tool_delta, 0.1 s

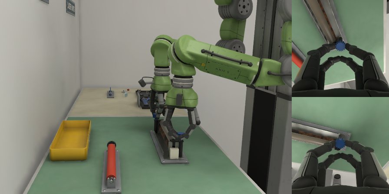R 64 295 1170, 0 100 0, -37 0 93, 17, tips 19 -16 146, 18 17 146, -18 5 142, -18 -5 142. L 110 295 909, -1 100 0, 96 1 -30, 17, tips 19 17 146, 18 -16 146, -18 -5 142, -18 5 142. Base. Camera 377, 0 19 98, 100 -2 0

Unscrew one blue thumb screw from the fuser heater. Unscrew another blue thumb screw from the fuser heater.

R502508499500500441485t499500500i500499500m500499500r500501500 L503510499499500441487t499500500i500501500m500501500r500499500 B500500500
